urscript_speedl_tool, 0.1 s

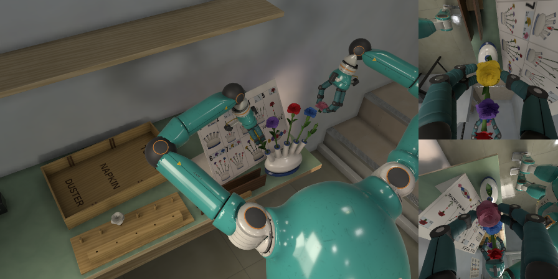R 420 873 1074, -36 92 -14, 34 -1 -94, 37, tips 0 -28 145, 12 25 146, -12 28 146. L 161 923 968, 39 91 15, -35 -1 94, 38, tips 0 29 145, 12 -27 146, -12 -24 146. Base. Camera 1159, -1 70 72, 100 1 0

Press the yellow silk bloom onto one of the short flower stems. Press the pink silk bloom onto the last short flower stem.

speedl(in_tool([0.082, 0.017, 0.111, -0.04, -0.37, -0.03]), a=5) # right
rq_move(210) # right
set_thumb([0.000, 0.000, 0.000]) # right
set_index([0.000, 0.000, 0.000]) # right
set_middle([0.000, 0.000, 0.000]) # right
speedl(in_tool([0.000, 0.000, 0.000, 0.00, 0.00, 0.00]), a=5) # left
rq_move(209) # left
set_thumb([0.000, 0.000, 0.000]) # left
set_index([0.000, 0.000, 0.000]) # left
set_middle([0.000, 0.000, 0.000]) # left
set_base([0.000, 0.000, 0.00])
